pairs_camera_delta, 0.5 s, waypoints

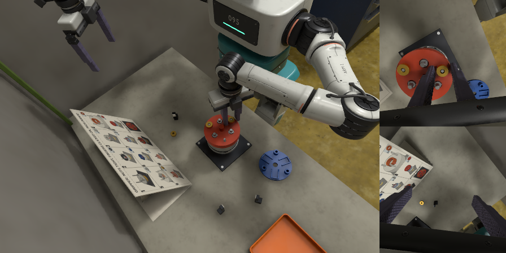R -292 -250 786, 17 49 86, 23 -86 45, 128. L 147 -26 823, 16 49 86, 93 -36 3, 33. Base. Camera 866, -16 -49 -86

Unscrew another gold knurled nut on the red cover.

R: position x=+0 y=+0 z=+0 | L: position x=+0 y=+0 z=+0 rotation rx=+10.4 ry=+30.7 rz=+53.8
